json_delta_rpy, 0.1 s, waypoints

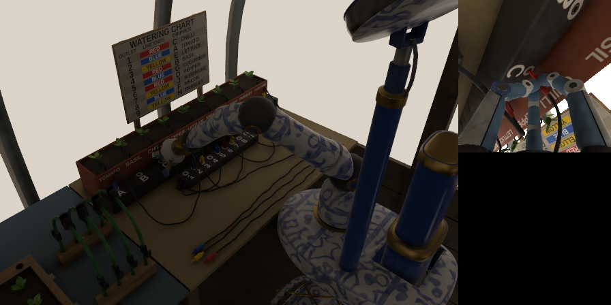R 682 194 88, 74 -3 -67, 67 8 74, 1, tips 0 1 141, 10 7 145, -11 5 146. Base. Camera -322 887 1037, 55 -57 -62, -73 -68 -1

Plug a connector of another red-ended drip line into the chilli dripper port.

{"arm": {"position": {"x": 0.3, "y": 0.1, "z": -7.7}, "rotation": {"roll": 0.0, "pitch": 0.5, "yaw": 0.0}, "thumb": {"thumb_x": 0.0, "thumb_y": 5.9, "thumb_z": -3.9}, "index": {"index_x": -18.6, "index_y": -11.5, "index_z": -13.1}, "middle": {"middle_x": 19.1, "middle_y": -9.9, "middle_z": -12.5}}, "base": {"forward": 0.3, "left": 0.0, "turn_left": 0.0}}
